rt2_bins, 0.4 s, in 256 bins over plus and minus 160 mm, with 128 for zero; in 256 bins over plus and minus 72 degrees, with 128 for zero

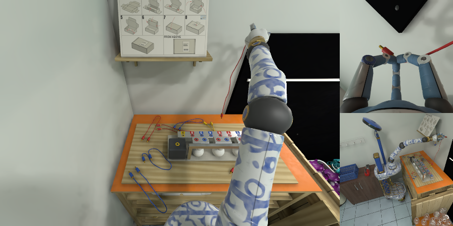R 801 -275 1472, 92 -37 11, 38 92 -12, 0, tips 0 -5 134, 7 3 135, -7 3 135. Base. Head 0 40. Camera 25 151 1602, 76 0 -64, 0 -100 0

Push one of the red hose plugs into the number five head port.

0 128 128 128 128 128 128 255 128 128 128 128 128 128 128 128 128 128 128 128 128 128
